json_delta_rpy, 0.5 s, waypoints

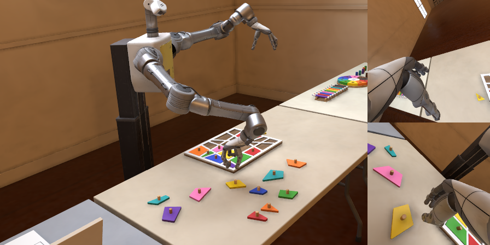R 524 -433 76, -1 1 -100, -96 28 1, 24, tips 15 31 134, 26 71 135, 7 71 135, -11 43 71. L 625 264 477, 0 0 -100, -100 0 0, 104, tips 9 10 133, 25 -112 135, 7 -113 135, -11 -113 131. Base. Camera 740 -1995 892, -25 90 -35, 97 24 -7

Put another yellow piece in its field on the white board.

{"right": {"position": {"x": 18.4, "y": -48.2, "z": -21.2}, "rotation": {"roll": -0.5, "pitch": -0.3, "yaw": -3.6}, "thumb": {"thumb_x": 0.0, "thumb_y": -0.4, "thumb_z": 0.4}, "index": {"index_x": 0.0, "index_y": -0.1, "index_z": 0.0}, "middle": {"middle_x": 0.0, "middle_y": 0.1, "middle_z": 0.0}, "ring": {"ring_x": 0.0, "ring_y": 0.0, "ring_z": 0.1}}, "left": {"position": {"x": 0.2, "y": 0.1, "z": -0.1}, "rotation": {"roll": -0.1, "pitch": 0.1, "yaw": 0.0}}}
